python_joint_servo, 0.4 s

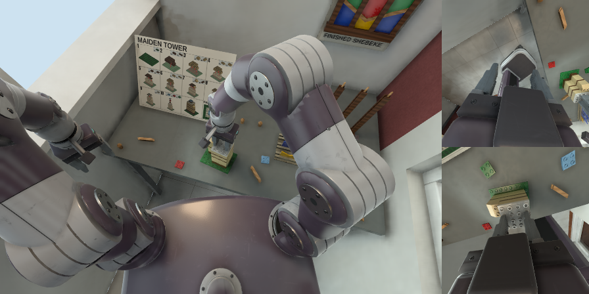R joints -28 11 40 99 0 30 57, 361 -29 138, 0 0 -100, -49 -87 0, 36. L joints 35 -6 29 119 0 39 -1, 283 345 228, 0 0 -100, 57 -82 0, 71. Torso joints 687. Base. Camera 5 -3 784, 47 -3 -88, -6 -100 0
right.servo_j([-0.485, 0.188, 0.704, 1.727, 0.006, 0.521, 0.997])
right.gripper.move(0.036)
left.servo_j([0.612, -0.108, 0.498, 2.077, 0.004, 0.677, -0.010])
left.gripper.move(0.071)
torso.move(0.687)
base.move(0.000, 0.000, 0.000)

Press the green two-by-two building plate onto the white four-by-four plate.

right.servo_j([-0.485, 0.158, 0.687, 1.741, 0.009, 0.553, 0.994])
left.servo_j([0.612, -0.107, 0.498, 2.076, 0.004, 0.677, -0.009])
